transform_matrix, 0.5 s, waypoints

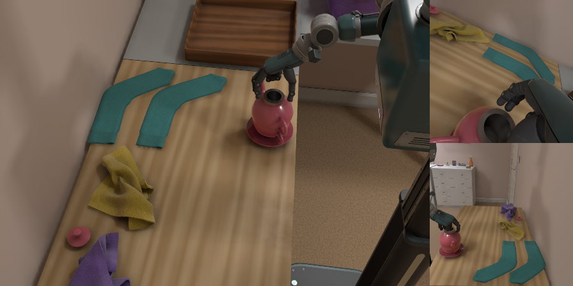R 277 -324 155, 1 26 -96, 100 -6 0, 72, tips 16 2 124, 24 89 126, 6 88 125, -10 42 59, -22 41 53. Base. Camera 314 675 1135, 8 -63 -77, -99 -13 0
matrix: 0.056 0.998 0.015 0.277 0.963 -0.058 0.264 -0.324 0.264 -0.001 -0.965 0.155; gripper: 0.072; thumb: 0.016 0.002 0.124; index: 0.024 0.089 0.126; middle: 0.006 0.088 0.125; ring: -0.010 0.042 0.059; little: -0.022 0.041 0.053
base: 0.000 0.000 0.000

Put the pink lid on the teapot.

matrix: 0.056 0.998 0.014 0.285 0.961 -0.058 0.270 -0.318 0.271 -0.001 -0.963 0.176; gripper: 0.078; thumb: 0.015 0.000 0.124; index: 0.023 0.093 0.125; middle: 0.006 0.093 0.125; ring: -0.010 0.040 0.065; little: -0.021 0.040 0.057
